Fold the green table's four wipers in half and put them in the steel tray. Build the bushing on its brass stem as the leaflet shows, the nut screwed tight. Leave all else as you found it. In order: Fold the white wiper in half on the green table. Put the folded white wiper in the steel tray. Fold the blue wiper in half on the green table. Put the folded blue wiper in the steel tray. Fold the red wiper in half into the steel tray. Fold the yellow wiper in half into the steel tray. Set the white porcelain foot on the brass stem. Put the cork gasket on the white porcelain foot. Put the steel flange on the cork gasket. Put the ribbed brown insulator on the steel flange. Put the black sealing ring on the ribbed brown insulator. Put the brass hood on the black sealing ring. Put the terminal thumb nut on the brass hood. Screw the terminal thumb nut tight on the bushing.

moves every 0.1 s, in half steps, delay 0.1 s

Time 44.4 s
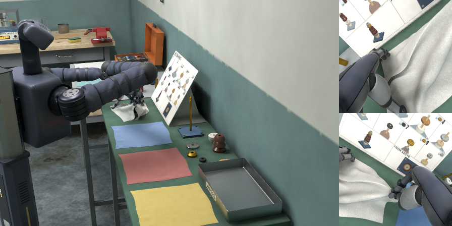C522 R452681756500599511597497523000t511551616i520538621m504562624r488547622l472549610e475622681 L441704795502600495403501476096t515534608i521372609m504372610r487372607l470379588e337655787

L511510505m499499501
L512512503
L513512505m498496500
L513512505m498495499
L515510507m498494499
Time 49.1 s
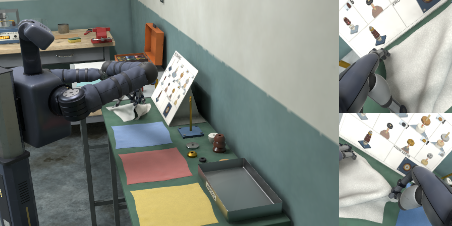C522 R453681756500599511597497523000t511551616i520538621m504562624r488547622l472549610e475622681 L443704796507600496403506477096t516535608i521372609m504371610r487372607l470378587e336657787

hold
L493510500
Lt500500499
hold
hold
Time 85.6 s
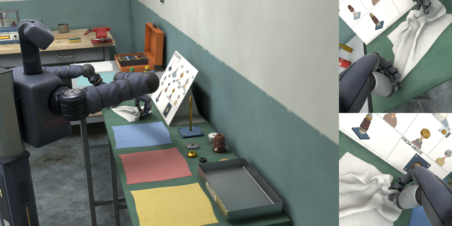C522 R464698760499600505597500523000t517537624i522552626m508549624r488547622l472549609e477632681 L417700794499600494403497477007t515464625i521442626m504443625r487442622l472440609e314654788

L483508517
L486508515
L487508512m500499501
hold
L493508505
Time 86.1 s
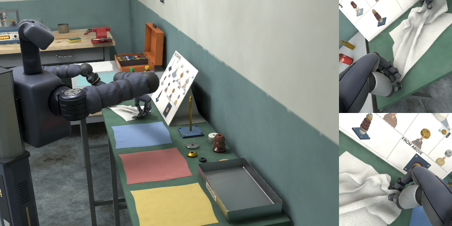C522 R464698760499600505597500523000t517537624i522552626m508549624r488547622l472549609e477632681 L414700797499600494403497477006t515464625i521442626m504443625r487442622l472440609e311654788

L495508503
hold
Li500501499
R500502500498500501500
R501504502
R503506500500500503500
R503506500499498506500 Li500499501
R504506499
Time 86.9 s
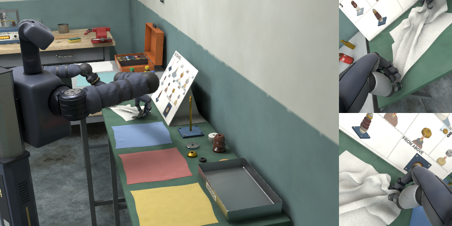C522 R464698760498600505597501523000t517537624i522552626m508549624r488547622l472549609e477633681 L414700798499600494403497477006t515464625i521443625m504442625r487442622l472440609e311654788

R504508499498500504500
R502508499498500504500
R502506499498500504500
hold
hold
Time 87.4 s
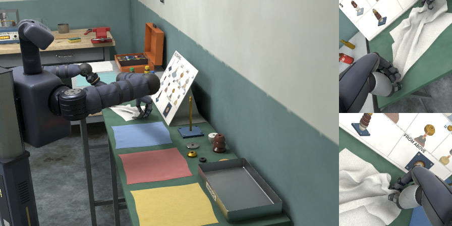C522 R465699759494600504597505524000t517537624i522552626m508549624r488547622l472549609e478634680 L414700798499600494403497477007t515464625i521442626m504442625r487442622l472440609e311654788

Lm500501500
hold
hold
R501504502
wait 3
Rt504538479i497478489m497492495r499504500l499503501
Rt500514493i499499498m497507500r499514502l496513503
Rt499483500i499524501m498527502r499532502l497530502
Rt499469501i500531500m498533501r500531500l501533499 Lm499501500
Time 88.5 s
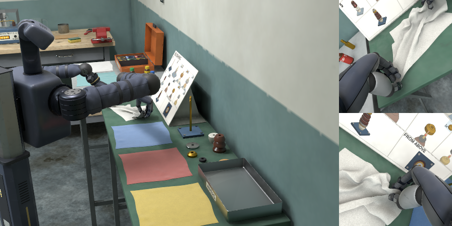C522 R465700759493600504597506524000t516539623i521554626m505554625r487555623l470557611e478634680 L414700798499600494403497477007t515464625i521443626m504442625r487442622l472440609e311654788

Rt499463501i499527499m498528500r501521499l503524498 Li500500499
Rt499479500i500516498m499515499r501510498
Rt499494499m500505499r501507499l502505499
Rm500501500l501502499 Li500500501
Rt500502500l501502499
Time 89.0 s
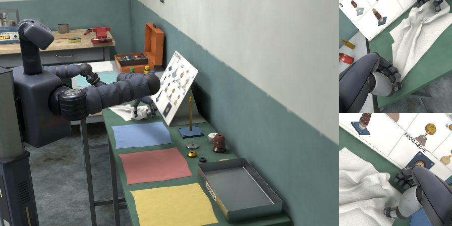C522 R465700759493600503597506524064t515507624i521585625m504586625r488585622l472587610e478634680 L414700798499600494403497477006t515464625i521443625m503443625r487442622l472440609e311654788

R498502501 Lm500500501
R498504501l500501500
Rl500501500
R500504500
Rl499502499 Lm501499501
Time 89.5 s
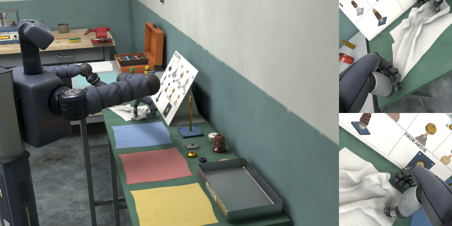C522 R465700759494600504597505524063t515508624i521586625m504586625r488586622l473586610e478634680 L414700798499600494403497477006t515464625i521443626m504443625r487442622l472440609e311654788

Li500499499m501499500
hold
Rl500501500
Rl500501500 Li500500501
hold
Rl500502499 Lm499500501
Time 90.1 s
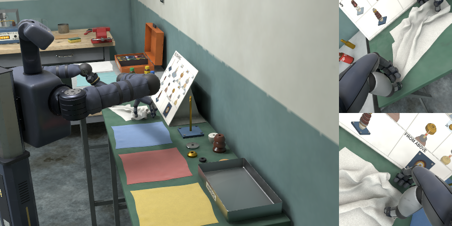C522 R465700759494600504597505524063t515508624i521586625m504586625r488586622l473585610e478634680 L413700798499600494403497477007t515464625i521442625m505442625r487442622l472440609e311654788

hold
hold
R501496502l500501500 L501498502
R503486500m501500501l500501500 L504486502
R506474498502502499500 L513470501
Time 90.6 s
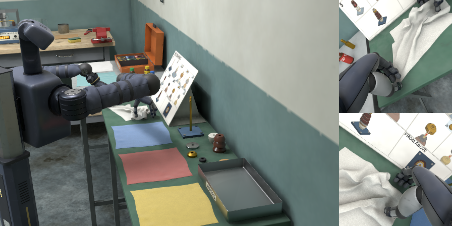C522 R465700759494600503597505524063t515508624i521586625m504586625r488586622l474583611e478634680 L413700798498600494403497477006t515464625i521443626m504442626r487442622l472440609e311654788

R507466495m500499500l499502499 L518460497
R505466494m499500499l499502499 L525464497501500502500
R503468493500500497500 L530474498
R500472493l500501500 L540482498
R496474491l499505498 L545488497
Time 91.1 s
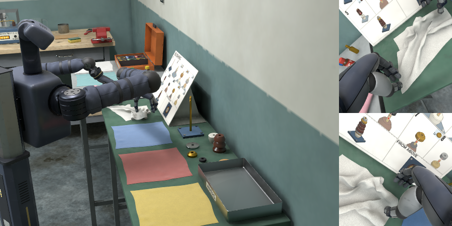C522 R466692758495600504597504523062t515508624i521586625m504585625r488586622l474583611e479630678 L419692798497600494403496477007t515464625i521443626m504442626r487442622l472440609e317651789

R493476487500500497500 L551490496
R493476483 L557492494
R492478481l500501500 L560494494
R490482483502500499500e503484490 L561494496500500500500
R487486482500500497500e503484490 L561496496
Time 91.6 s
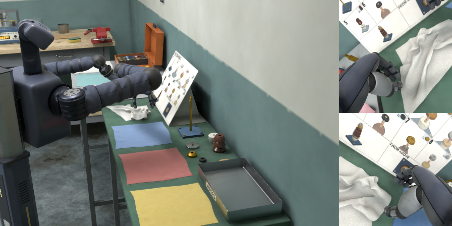C522 R465686755497600505597502523063t515508624i521586625m504586625r488586622l473584611e480627676 L433689797497600494403496477007t515464625i521443626m504442626r487442622l472440609e332651789

R486488480l499502499e501488494 L560496494
R484492482l499502499 L555498495
R483496480 L553502494
R479500478l500501499 L550512494
R475500476l500501500 L548520495e546500485
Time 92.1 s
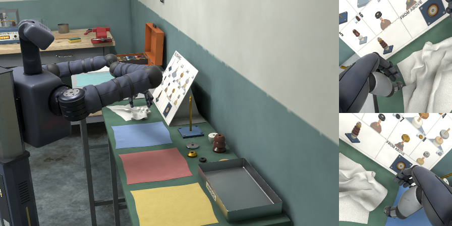C522 R461683750498600505597501523063t515508624i521586625m504586625r488586622l473584611e480624674 L449689796497600494403495477007t515464625i521443626m504442626r487442622l472440609e348650786

R471500477l500501500 L542526497
R471500477l499506498 L537526496
R474500481 L528524497
R483500487l500502499 L520518498
R491500494l500501500 L510508497
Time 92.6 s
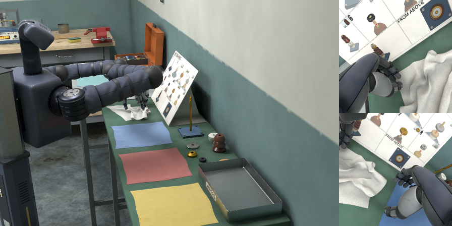C522 R454683744498600505597500523063t515508624i521586625m504586625r488586622l473585610e481624673 L459695795497600494403495477006t515464625i521443626m504442626r487442622l472440609e358651782

R496500498l500501500
Rl500501499 L500500500
Rl499502499
Rt500505500i500495500m500496500r500496500 L500500500
R498500504t500513500i500487500m500488500r500488500l499494499
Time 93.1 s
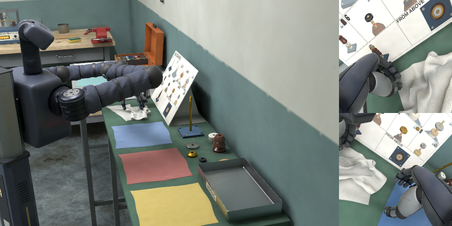C522 R453683743498600505597501523063t515508624i521586625m504586625r488586622l474584610e481624673 L461696794497600494403496477006t515464625i521443626m504442626r487442622l472440609e360652781

R495502506i500487500l500490499
R491504511t500511500i500488500m500488500r500488500l500490499
R490504514t500510500i500488500m500488500r500487500l500489500 L500500500
R487506517500500503500t500509500i500489500m500489500r500487500l500487500
R487506517t500510500i500488500m500488500r500488500l500488500e488498518 L500502500
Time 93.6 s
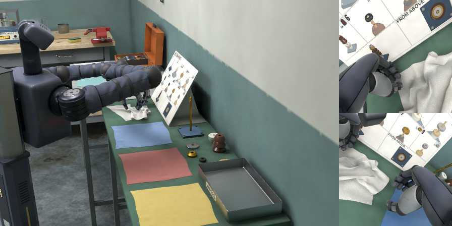C522 R451684745498600505597501523032t515523624i521569625m504570625r488570622l473574609e479625676 L461696794497600494403496477006t515464625i521443626m504442626r487442622l472440609e360652781

R487508517t500510500i500495500m500495500r500494499l500495500
R489508515t500504500i500495500m500495500r500496499l500495500 L500502500499500498500
R490510514500500503500t500504500i500498500 L500502500
R490512514t500503499i500497500 L500502500
R489512513t501513496i499493498m501496499 L502502499
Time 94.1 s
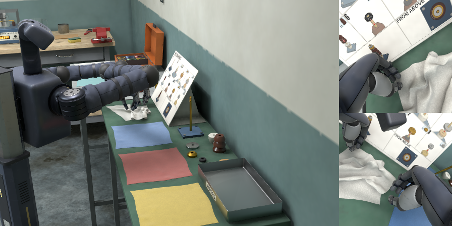C522 R448686749496600504597503523010t515534624i521558625m504559625r488559621l472561609e477626680 L461697795498600494403496477006t515464625i521443626m504442626r487442622l472440609e360652781

R490512510t500504499i500498499m500499500 L500504500
R491512509t500498501i500502500
R493512507 L500502500
R493512505 L502502499
R495514503 L500504497
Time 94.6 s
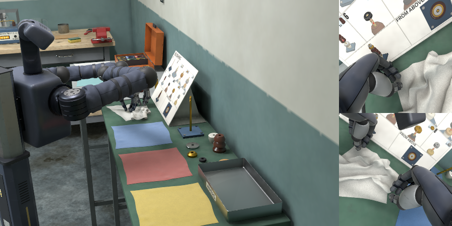C522 R446689752496600504597503523005t515537624i521557625m504557625r488558621l472560609e475628683 L461698795498600494403496477006t515464625i521443626m504442626r487442622l472440609e360653781

R494514502 L499504498
R494514502 L498504501
R494516502 L500504500
R496518501 L500504500
R497518500 L500504500
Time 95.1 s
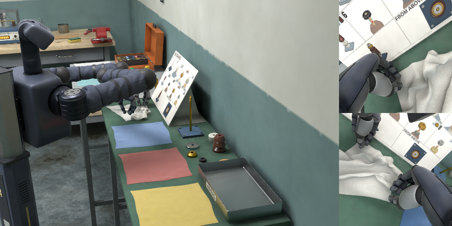C522 R444693753496600504597503523006t515536624i521558625m504557625r488558621l472560609e474630685 L461699794498600494403496477006t515464625i521443626m504442626r487442622l472440609e360653781

R498516501 L500504500
R500512500
R500508500 L500502500
R499504498
hold
